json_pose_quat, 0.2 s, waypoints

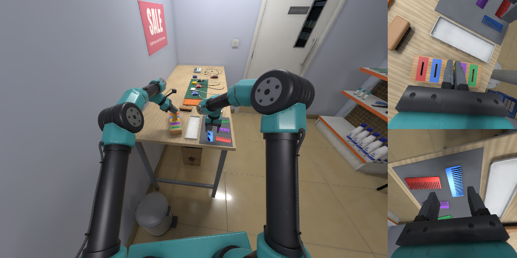R 652 -182 75, 0 0 -100, 22 97 0, 60. L 809 52 126, 4 -67 -74, -100 -6 0, 3. Camera 53 -8 626, 74 -7 -67, -9 -100 0
{"right": {"position": [0.652, -0.182, 0.075], "rotation": [0.002, -0.112, -0.994, 0.002], "gripper": 0.060}, "left": {"position": [0.809, 0.052, 0.126], "rotation": [0.247, 0.681, -0.638, 0.260], "gripper": 0.003}}

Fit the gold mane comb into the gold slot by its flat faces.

{"left": {"position": [0.809, 0.052, 0.120], "rotation": [0.247, 0.681, -0.638, 0.261], "gripper": 0.001}}
